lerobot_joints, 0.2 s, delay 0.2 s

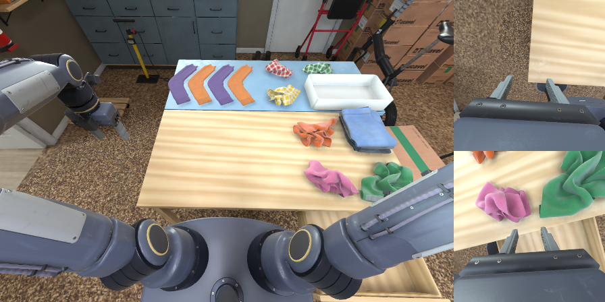R joints 24 16 -55 116 49 45 -101, 249 -511 912, 39 9 -92, -17 -97 -17, 48. L joints 26 5 11 99 -21 72 -10, 381 377 1071, 0 -1 -100, -1 -100 1, 72. Torso joints 527. Base. Camera 41 2 1527, 54 2 -84, 3 -100 0
{"right_j1.pos": 23.8, "right_j2.pos": 16.4, "right_j3.pos": -55.1, "right_j4.pos": 115.6, "right_j5.pos": 48.7, "right_j6.pos": 45.2, "right_j7.pos": -100.5, "right_grip.pos": 43, "left_j1.pos": 26.0, "left_j2.pos": 5.0, "left_j3.pos": 10.6, "left_j4.pos": 98.6, "left_j5.pos": -20.9, "left_j6.pos": 72.1, "left_j7.pos": -10.1, "left_grip.pos": 65, "t1.pos": 527.1, "forward.pos": 0.0, "left.pos": 0.0, "turn_left.pos": 0.0}

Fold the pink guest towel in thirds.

{"right_j1.pos": 36.0, "right_j2.pos": 21.7, "right_j3.pos": -50.6, "right_j4.pos": 114.5, "right_j5.pos": 62.1, "right_j6.pos": 55.4, "right_j7.pos": -104.2, "right_grip.pos": 37, "left_j1.pos": 26.0, "left_j2.pos": 5.0, "left_j3.pos": 10.6, "left_j4.pos": 98.6, "left_j5.pos": -21.0, "left_j6.pos": 72.1, "left_j7.pos": -10.1, "left_grip.pos": 65, "t1.pos": 527.1, "forward.pos": 0.1, "left.pos": 0.0, "turn_left.pos": 0.0}
